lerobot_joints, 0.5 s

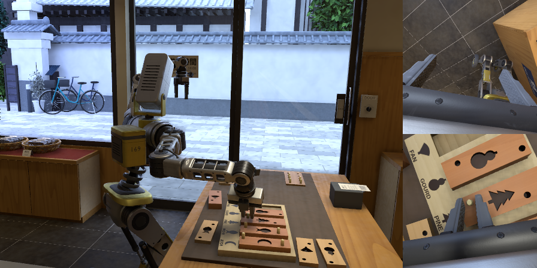R joints 96 132 -92 78 -63 92 -90, 108 -637 904, 41 32 -86, 61 -80 0, 20. L joints -26 142 40 59 130 -113 7, 432 377 1220, 0 0 -100, 0 -100 0, 110. Torso joints 341. Base. Camera -669 -1504 1403, 55 82 -19, 83 -55 2
{"right_j1.pos": 96.2, "right_j2.pos": 131.5, "right_j3.pos": -91.7, "right_j4.pos": 77.6, "right_j5.pos": -63.4, "right_j6.pos": 92.4, "right_j7.pos": -89.9, "right_grip.pos": 18, "left_j1.pos": -26.2, "left_j2.pos": 142.1, "left_j3.pos": 40.3, "left_j4.pos": 58.7, "left_j5.pos": 130.1, "left_j6.pos": -112.6, "left_j7.pos": 7.3, "left_grip.pos": 100, "t1.pos": 341.2, "forward.pos": 0.0, "left.pos": 0.0, "turn_left.pos": 0.0}

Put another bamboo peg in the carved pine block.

{"right_j1.pos": 95.2, "right_j2.pos": 131.1, "right_j3.pos": -86.9, "right_j4.pos": 84.5, "right_j5.pos": -63.6, "right_j6.pos": 91.9, "right_j7.pos": -80.4, "right_grip.pos": 18, "left_j1.pos": -26.2, "left_j2.pos": 142.0, "left_j3.pos": 40.3, "left_j4.pos": 59.0, "left_j5.pos": 130.1, "left_j6.pos": -112.4, "left_j7.pos": 7.4, "left_grip.pos": 100, "t1.pos": 342.7, "forward.pos": -0.3, "left.pos": 0.0, "turn_left.pos": 0.0}
